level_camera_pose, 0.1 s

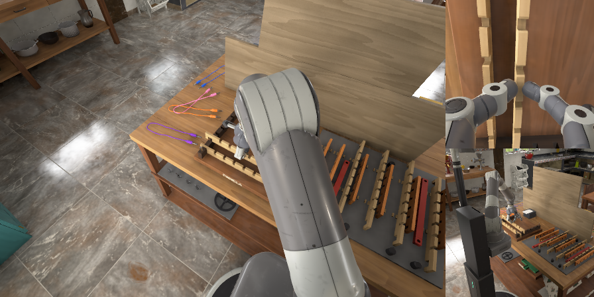R 96 762 542, 4 100 7, 55 -8 83, 4, tips 0 -15 175, 30 97 176, 0 13 178, -30 95 176. Base. Camera 872, 0 81 59, 100 0 0
R524690385504600507555492583004t500500500i500500500m500500500r500500500 B500500500

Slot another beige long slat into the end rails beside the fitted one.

R524693385504600507555492583000t500514494m500479490
